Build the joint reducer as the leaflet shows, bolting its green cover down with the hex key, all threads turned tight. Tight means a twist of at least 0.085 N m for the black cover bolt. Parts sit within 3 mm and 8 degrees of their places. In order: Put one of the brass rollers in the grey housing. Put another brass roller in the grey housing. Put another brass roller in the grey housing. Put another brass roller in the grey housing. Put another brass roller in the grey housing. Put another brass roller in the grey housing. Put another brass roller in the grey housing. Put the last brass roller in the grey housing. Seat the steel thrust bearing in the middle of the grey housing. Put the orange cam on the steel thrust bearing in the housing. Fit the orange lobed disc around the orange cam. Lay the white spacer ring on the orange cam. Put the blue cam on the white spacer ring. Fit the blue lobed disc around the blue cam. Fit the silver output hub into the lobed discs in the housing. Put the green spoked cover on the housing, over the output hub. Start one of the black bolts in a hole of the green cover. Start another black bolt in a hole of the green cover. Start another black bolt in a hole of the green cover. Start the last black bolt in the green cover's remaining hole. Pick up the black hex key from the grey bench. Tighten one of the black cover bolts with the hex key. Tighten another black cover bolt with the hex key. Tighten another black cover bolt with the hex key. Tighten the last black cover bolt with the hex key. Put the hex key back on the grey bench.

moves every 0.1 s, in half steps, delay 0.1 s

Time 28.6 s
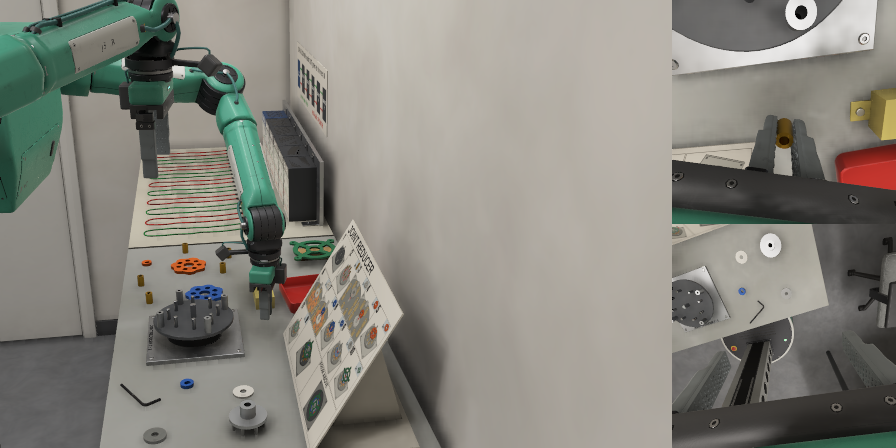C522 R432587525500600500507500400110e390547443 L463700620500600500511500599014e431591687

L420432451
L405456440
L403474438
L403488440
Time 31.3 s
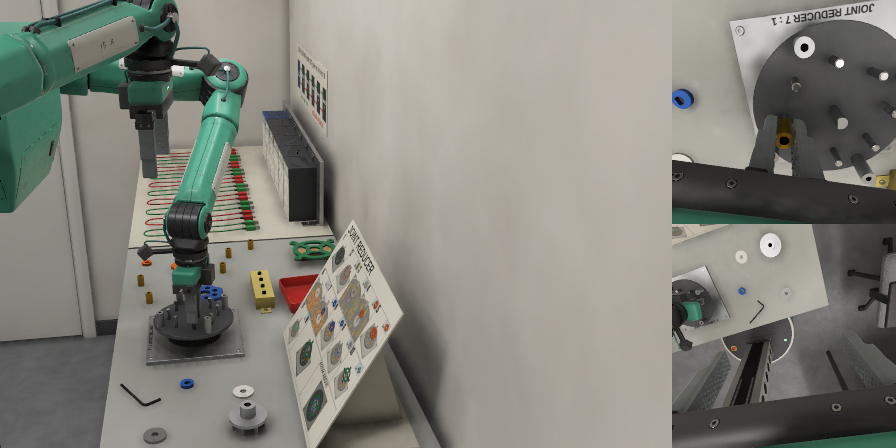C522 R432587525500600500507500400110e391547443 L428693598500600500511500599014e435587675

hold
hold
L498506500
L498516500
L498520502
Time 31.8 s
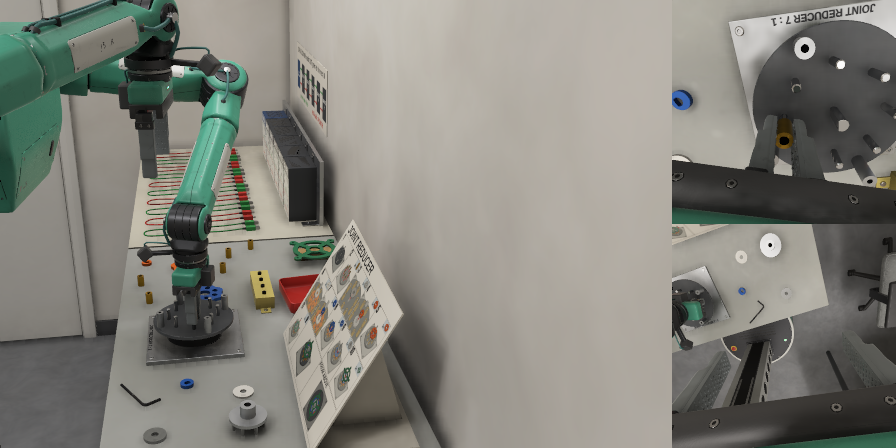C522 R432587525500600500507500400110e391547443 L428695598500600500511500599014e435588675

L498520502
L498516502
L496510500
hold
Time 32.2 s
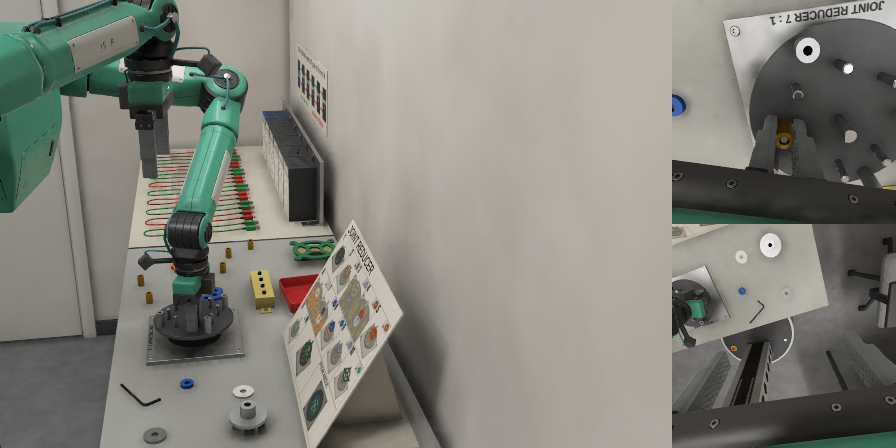C522 R432587525500600500507500400110e391547443 L428699598500600500511500599014e435591674

hold
L498500502500500500510
L498500502500500500509
hold
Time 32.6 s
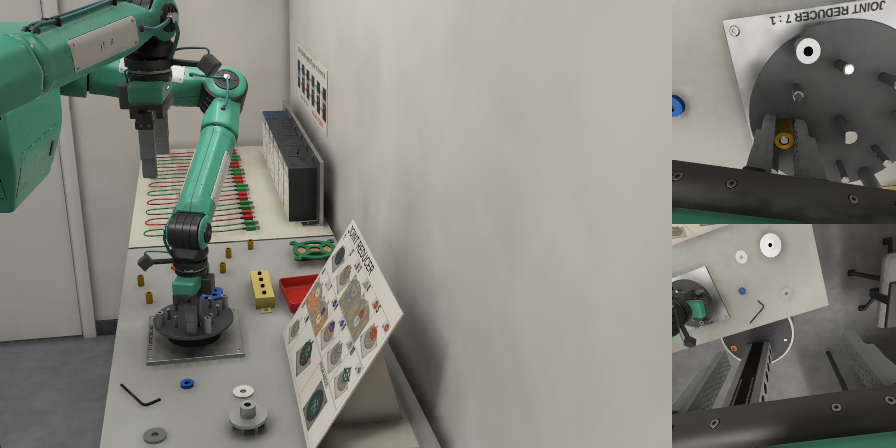C522 R432587525500600500507500400110e390547443 L428699598500600500511500599023e435591674

hold
L498488500
L498466500
L498446502
L498438504
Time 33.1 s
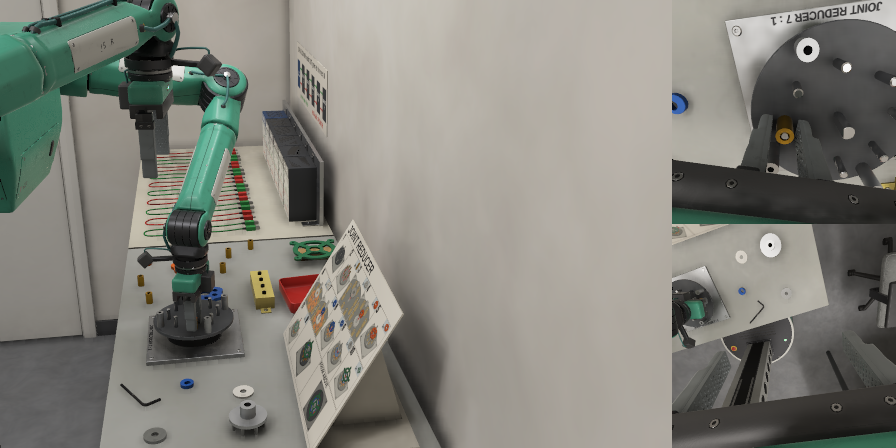C522 R432587525500600500507500400110e390547443 L428696598500600500511500599023e435589674

L489448513
L475470533
L457490561500500500507
L439500587e480488573
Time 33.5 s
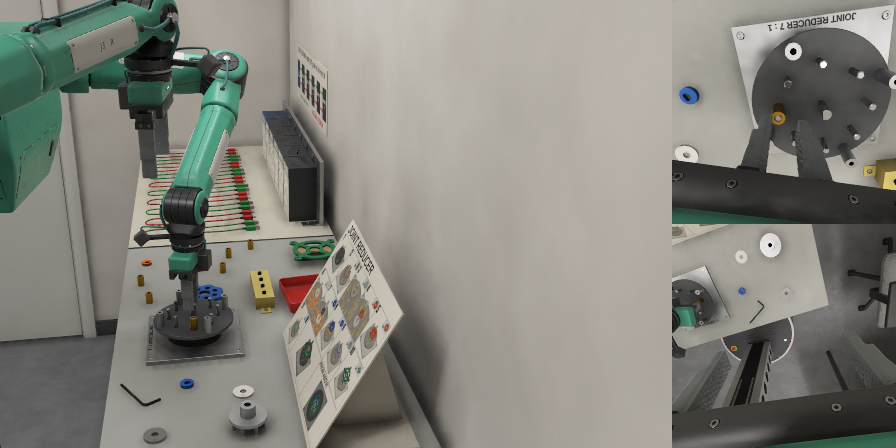C522 R432587525500600500507500400110e391547443 L426686601500600500511500599023e435582679

L427508603e463516599
L422514609e440548625
L422518609e418564634
L422522609e400562634
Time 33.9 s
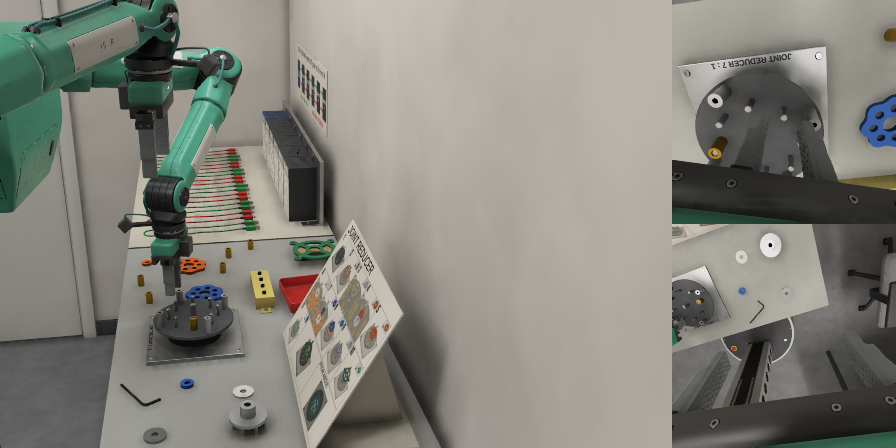C522 R432587525500600500507500400110e390547443 L410688624500600500511500599030e422589707

L425530605e389558621
L430538596500500500500e377554610
L442542579e396538580
L462540553e433524546
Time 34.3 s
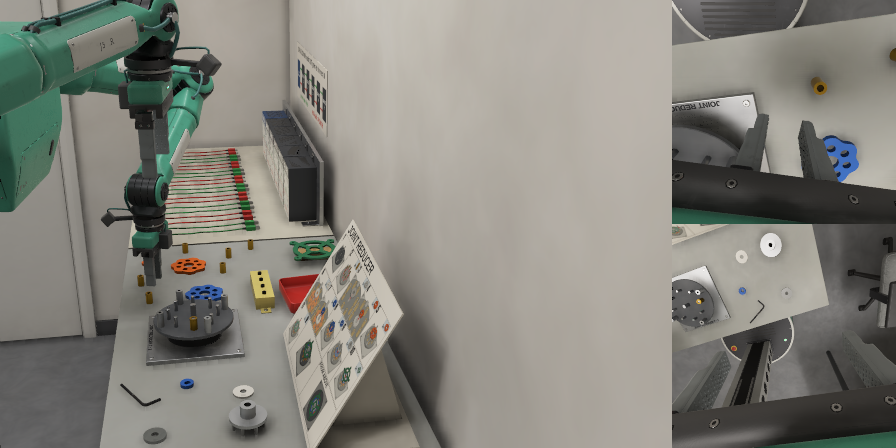C522 R432587525500600500507500400110e390547443 L394695645500600500511500599030e398600730

L481528526e464518520
L493512509e485510508
L498502500
hold
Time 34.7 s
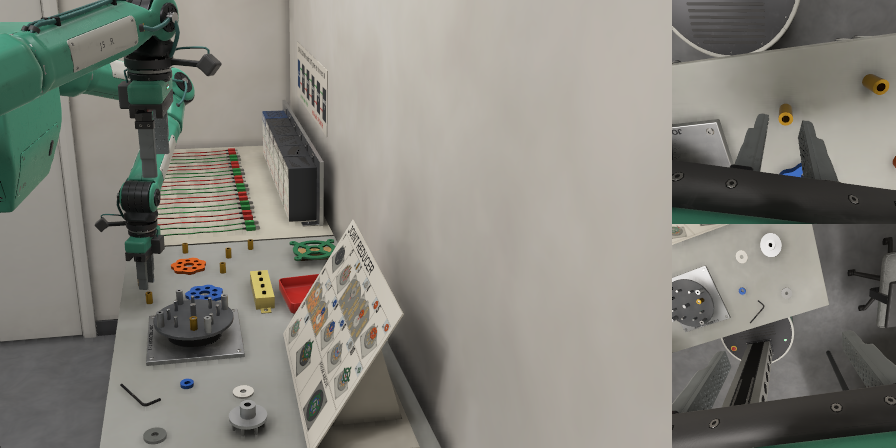C522 R432587525500600500507500400110e391547443 L391700651500600500511500599030e393602733

hold
hold
hold
L500498500
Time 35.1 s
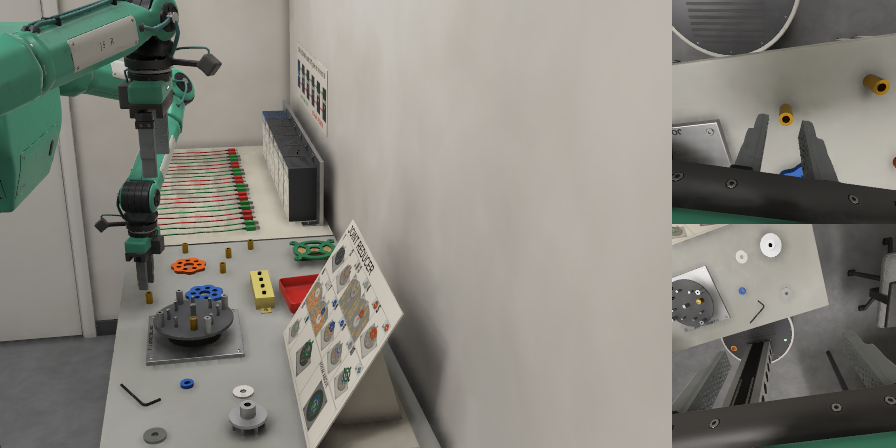C522 R432587525500600500507500400110e391547443 L391700650500600500511500599030e393603733

hold
hold
hold
L500514502
L502530504
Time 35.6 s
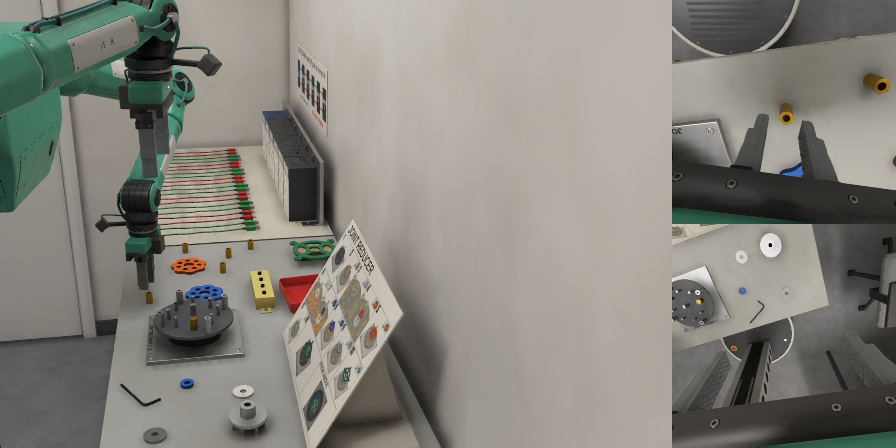C522 R432587525500600500507500400110e391547443 L391700650500600500511500599030e393603732

L500538504
L498538500
L498536500
L498530500
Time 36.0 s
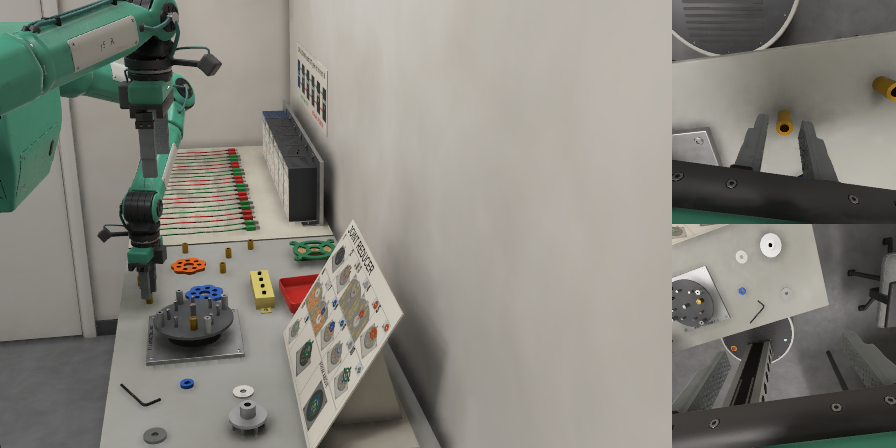C522 R432587525500600500507500400110e391547443 L392707651500600500511500599030e393606731

L498518500
hold
L498502500500500500470
hold
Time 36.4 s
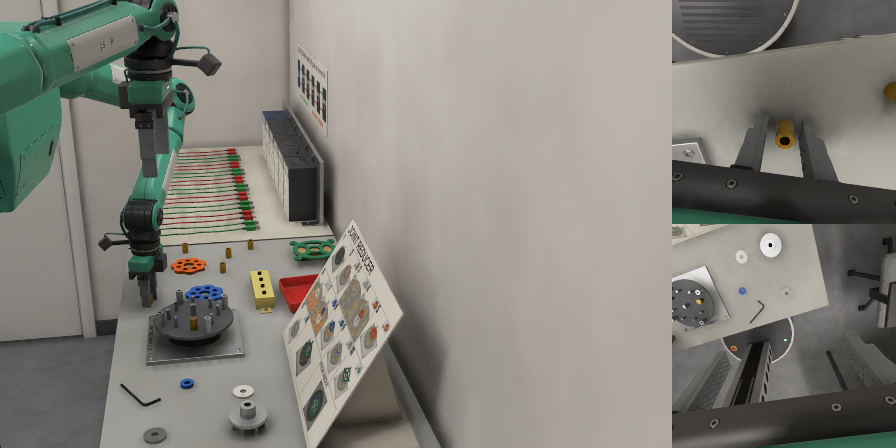C522 R432587525500600500507500400110e391547443 L392711651500600500511500599030e393608730

L498502500
hold
hold
hold
L500478498
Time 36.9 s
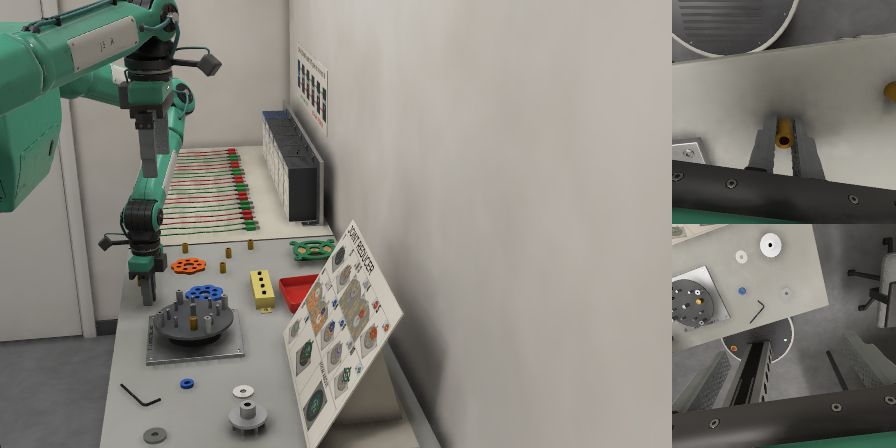C522 R432587525500600500507500400110e391547443 L392711651500600500511500599015e393609730

L505450489
L518428462500502500500
L533420432
L548430406500502500500e583490430
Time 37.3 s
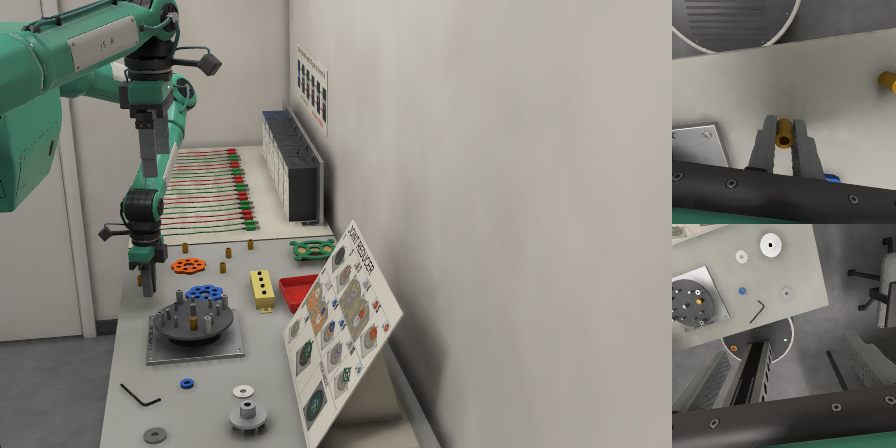C522 R432587525500600500507500400110e391547443 L394703648500600500511500599015e395605730

L556446391500504500500e593496409
L557462383
L557470383500504498500
L556480387
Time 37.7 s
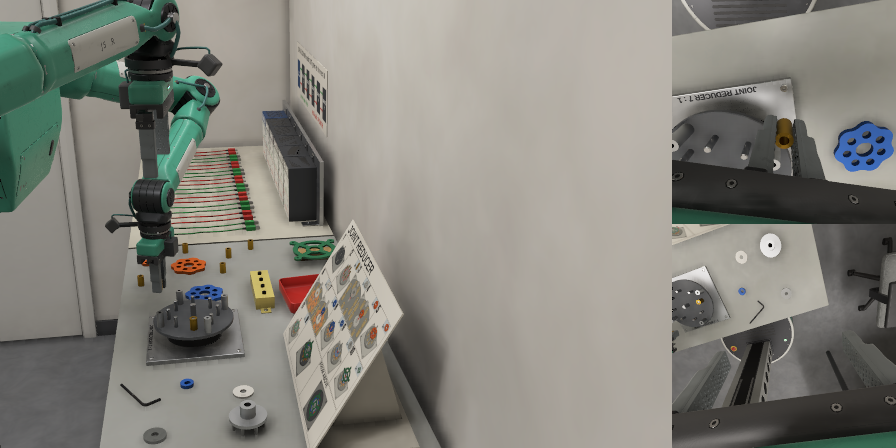C522 R432587525500600500507500400110e391547443 L405691625500600500513500599015e413605712

L551488396
L539496419
L526500447
L513502474498502500500
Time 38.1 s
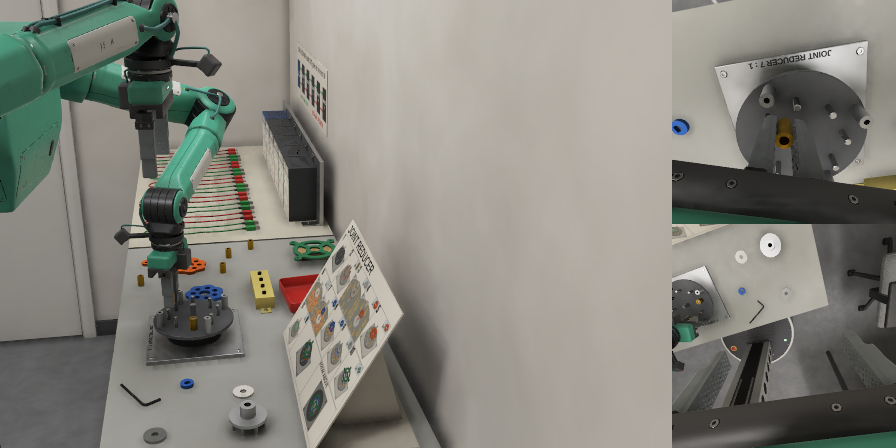C522 R432587525500600500507500400110e391547443 L416688603500600500515499599015e425607692

hold
hold
hold
hold
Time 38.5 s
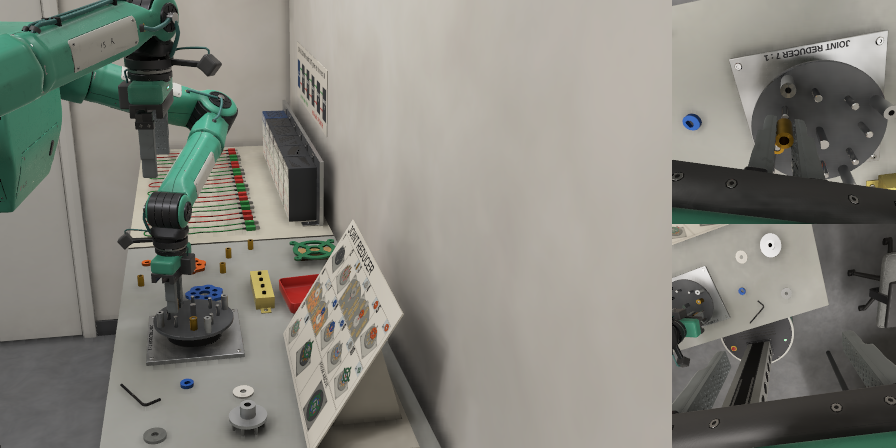C522 R432587525500600500507500400110e391547443 L418688600500600500515500599015e426607689

hold
L498504502
L498510502
L498512502
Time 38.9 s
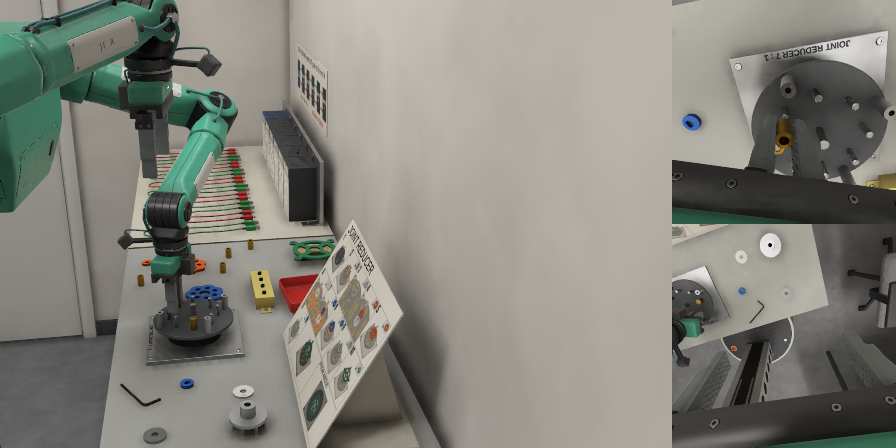C522 R432587525500600500507500400110e390547443 L418689600500600500515500599015e426607689

L498512502
L498510502
L498508500
L498508500
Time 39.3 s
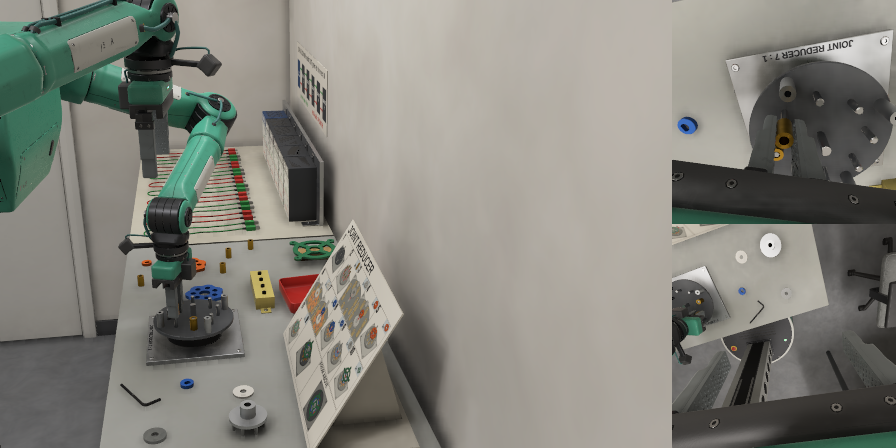C522 R432587525500600500507500400110e390547443 L418692600500600500515500599015e425609688

L496508502
hold
L498504502
hold
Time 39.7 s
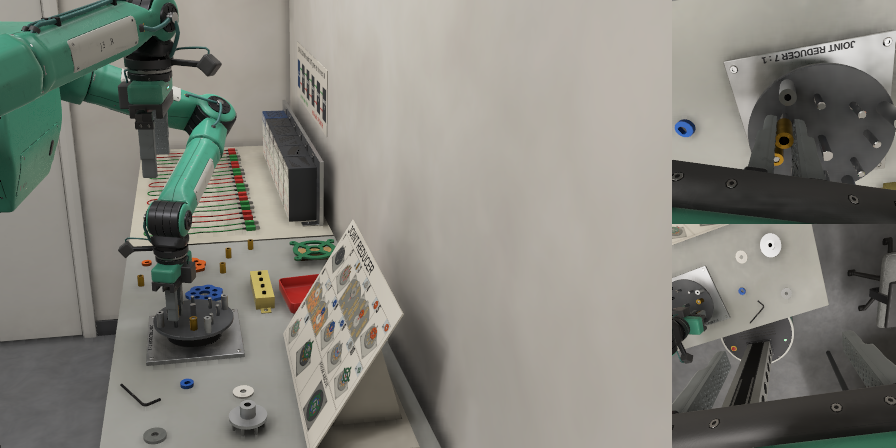C522 R432587525500600500507500400110e390547443 L418693600500600500515500599015e425610688

hold
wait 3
L498496502
hold
hold
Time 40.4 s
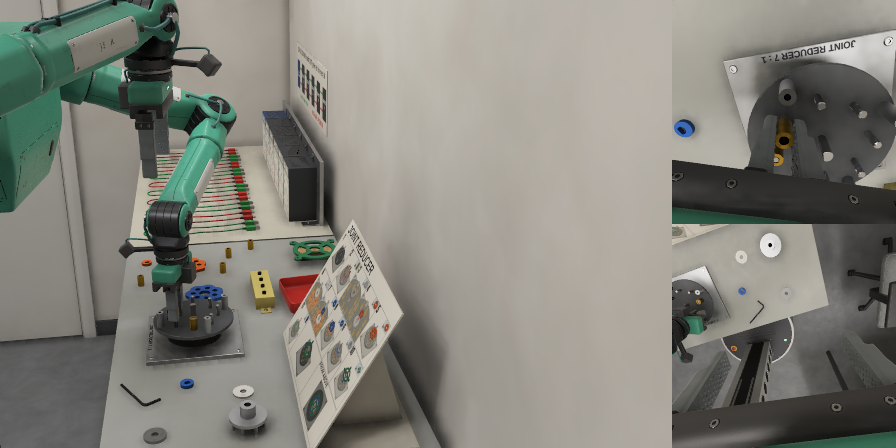C522 R432587525500600500507500400110e390547443 L418693600500600500515500599015e425610688

hold
L498508502
L496518500
L496522500
L498520502
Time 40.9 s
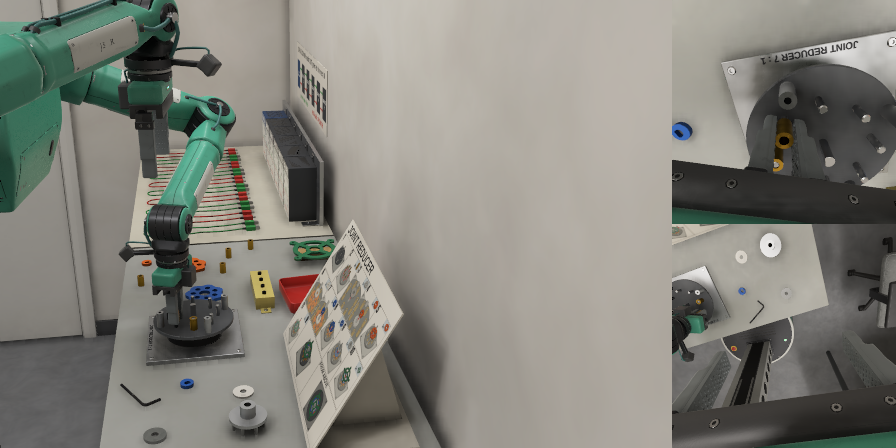C522 R432587525500600500507500400110e390547443 L418696600500600500515500599015e425611688

L498514502
L498508502
L498504500500500500500
hold
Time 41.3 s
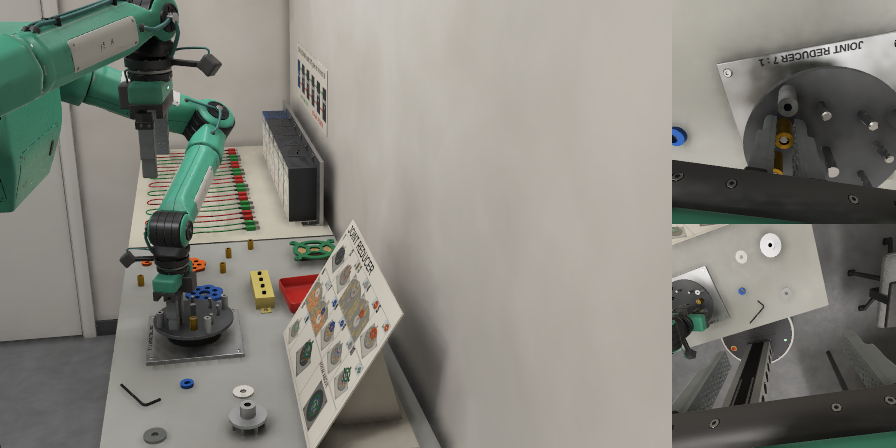C522 R432587525500600500507500400110e390547443 L418699600500600500515500599015e424613687

hold
L498500502500500500510
L498500502500500500508
hold
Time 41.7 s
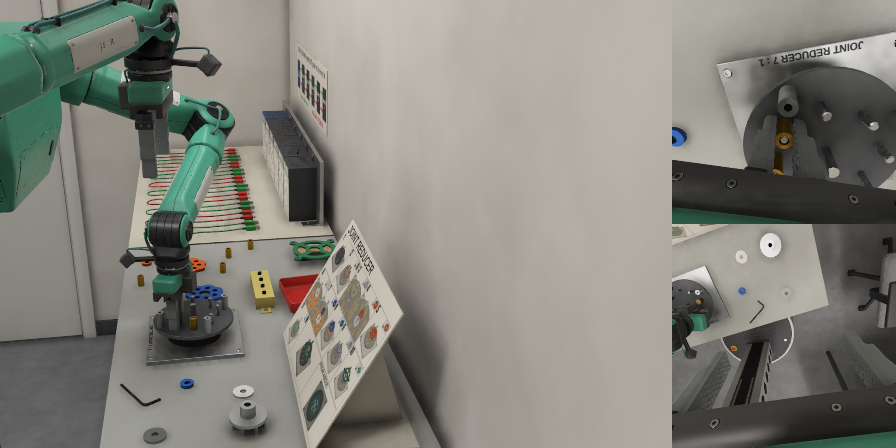C522 R432587525500600500507500400110e390547443 L418699600500600500515500599024e424613687

hold
L498488500
L498464500
L506450503498498500500
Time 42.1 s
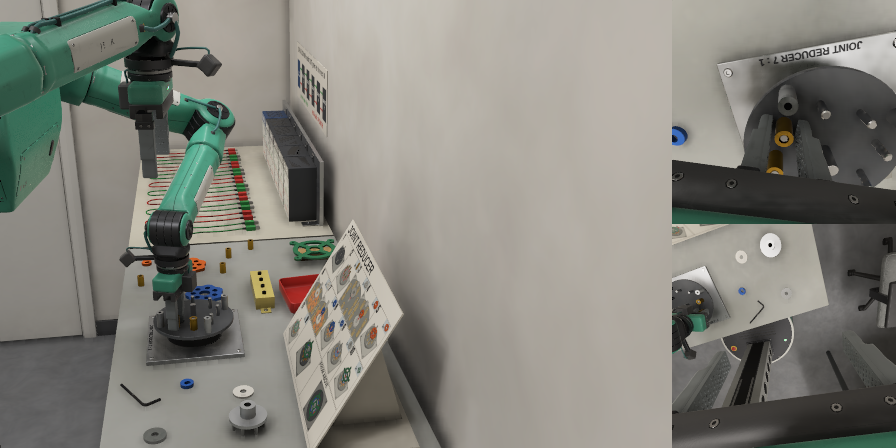C522 R432587525500600500507500400110e390547443 L418697600500600500515500599023e424612687

L519456508498492502500
L546466519498482502500
L578474534496474504500
L600484547495468507507
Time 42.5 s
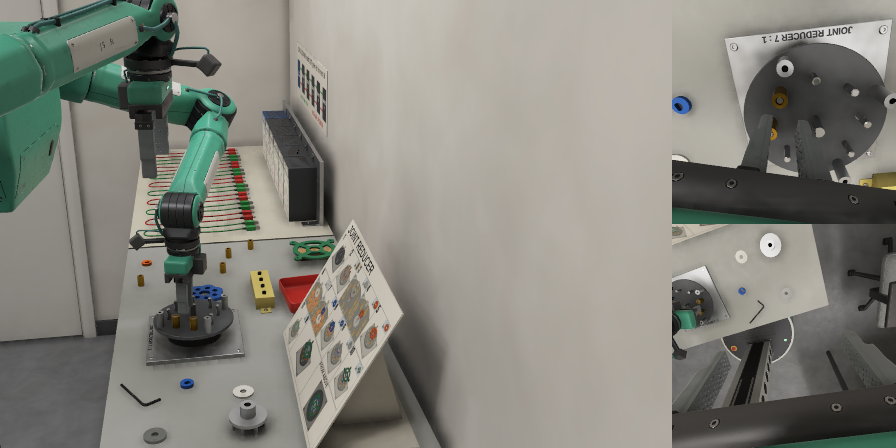C522 R432587525500600500507500400110e390547443 L425689603499600499506501600023e425607691

L607494557493466509500
L606502563493462511500
L604510565493458511500
L602518567495460509500
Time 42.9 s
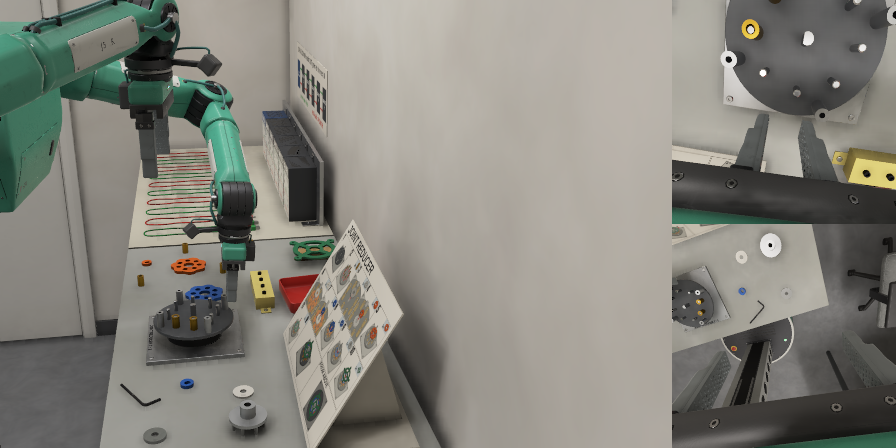C522 R432587525500600500507500400110e390547443 L448688615492599493479506598030e422604700

L602524569497464506500
L604530571498466504500
L604534567498466504500
L604532551501464506500
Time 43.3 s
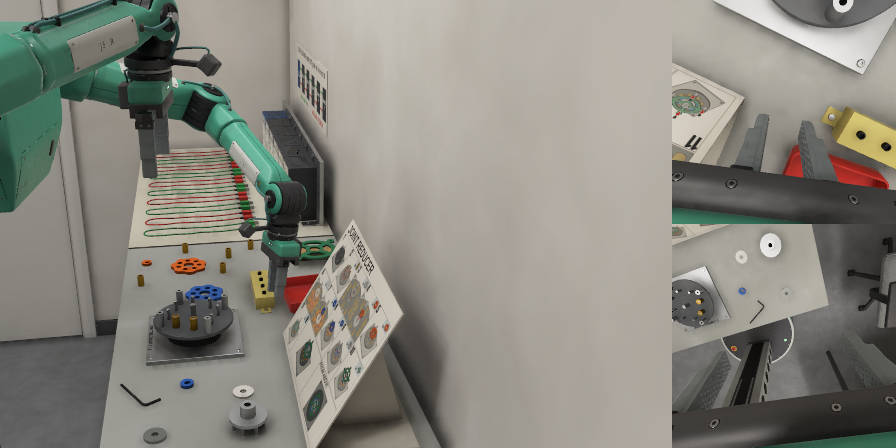C522 R432587525501600500507500400110e390547443 L474694631489599487451506587030e420607701

L605526524505466508500
L590518496507474505500
L562512475506486503500
L529506475504494500500
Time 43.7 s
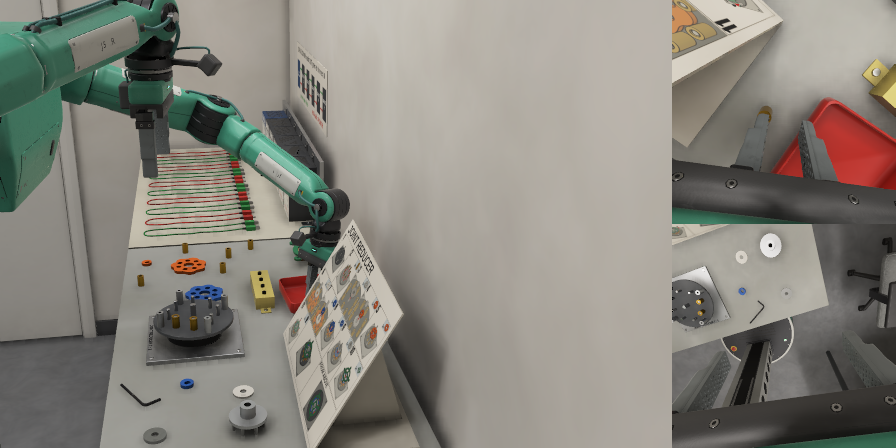C522 R432587525500600500507500400110e390547443 L492699633487598487435501576030e425609689

L510500485
L500498498
hold
hold
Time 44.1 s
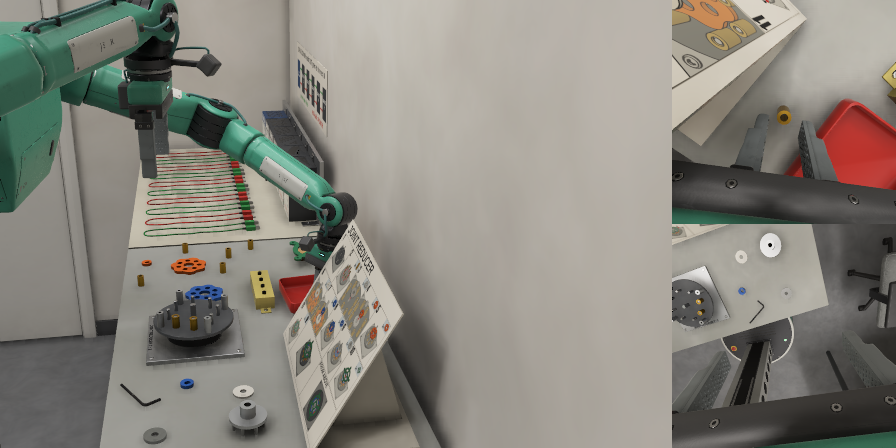C522 R431587525501600500507500400110e390547443 L494699631487598488434500575030e427610682

hold
hold
L498500498
hold
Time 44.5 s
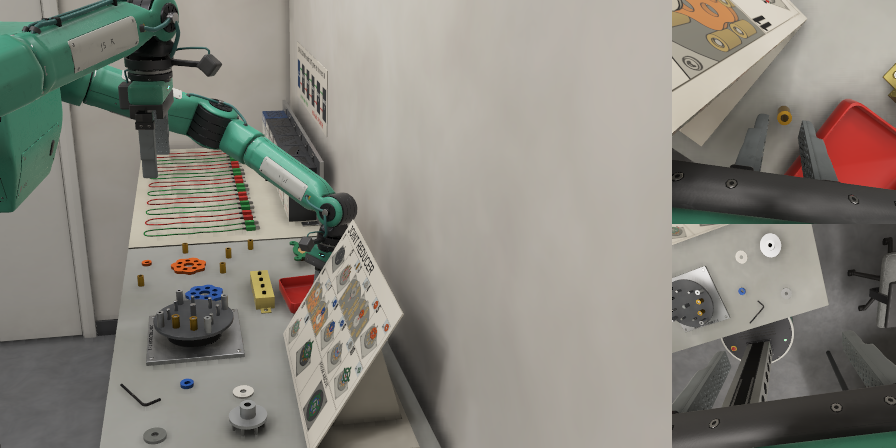C522 R432587525500600500507500400110e390547443 L494699630487598488434500575030e427610682

L498498500
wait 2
L494522501
L490544499
L488550497
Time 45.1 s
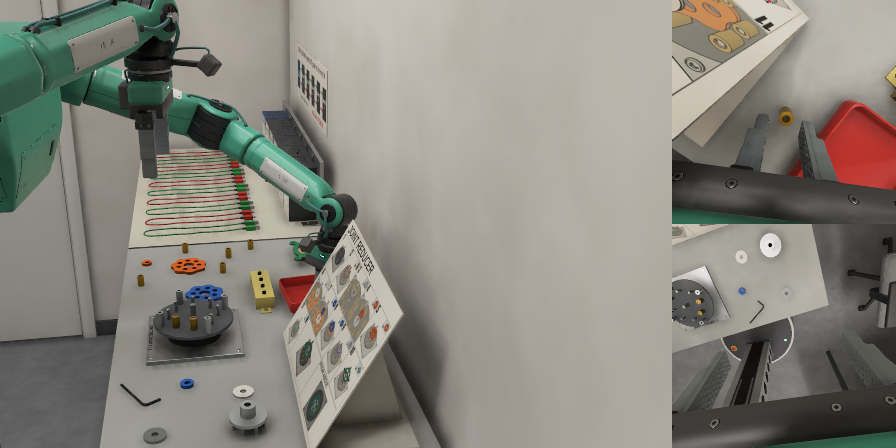C522 R432587525500600500507500400110e390547443 L494701630487599488434501575030e427611681

L492542497
L494526499
L496510500
L498502500500500500500
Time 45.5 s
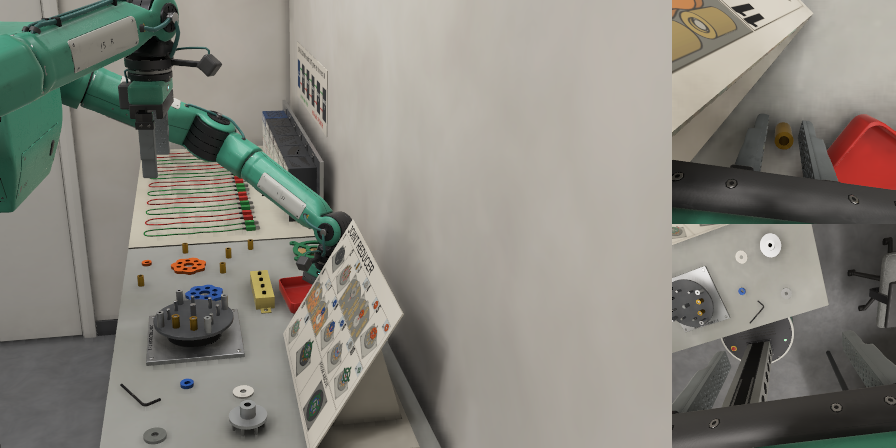C522 R432587525500600500507500400110e390547443 L493710629487598488434500575030e426616676

hold
hold
L496502502500500500470
hold
